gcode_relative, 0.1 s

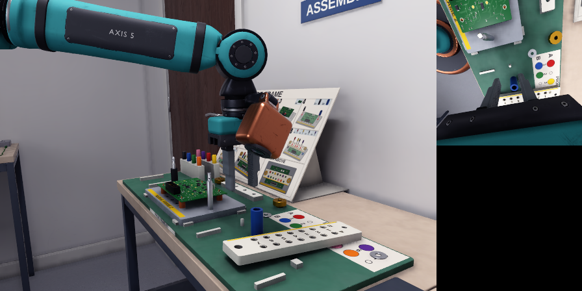R 528 -234 100, 0 1 -100, 100 -7 0, 38. Camera 178 -729 265, 51 84 -16, 85 -52 -3

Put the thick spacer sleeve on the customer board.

G91 G1 X-0.3 Y-7.0 Z-3.4
